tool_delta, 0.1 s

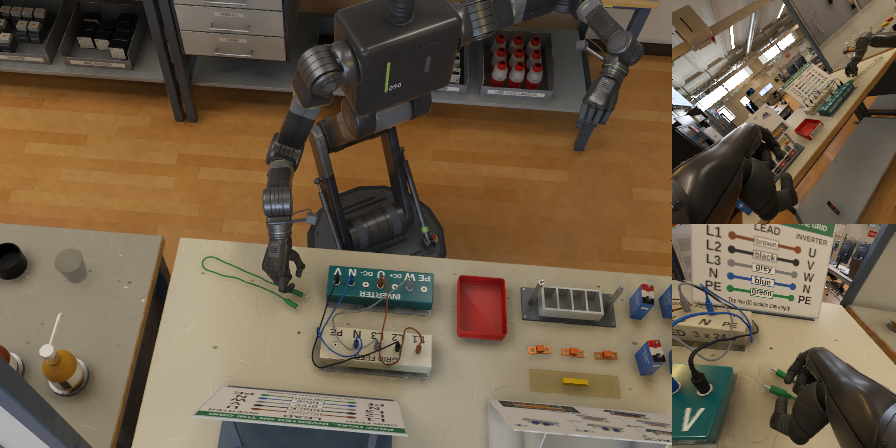R -85 1679 870, 39 90 -18, -42 0 -91, 10, tips 18 29 106, 18 65 108, 6 43 75, -10 40 66, -21 39 59. L 641 1464 1212, -21 91 -36, 46 42 78, 10, tips 17 -29 106, 18 -65 107, 7 -43 74, -10 -40 66, -21 -39 59. Base. Camera 1716, 1 85 53, 100 -1 0

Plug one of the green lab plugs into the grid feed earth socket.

R502500501500500500501t499499501i500500500m500500501r500500500l500500499 L500500500500500500501t500501500i500500500m500500499r500500500l500500499 B500500500
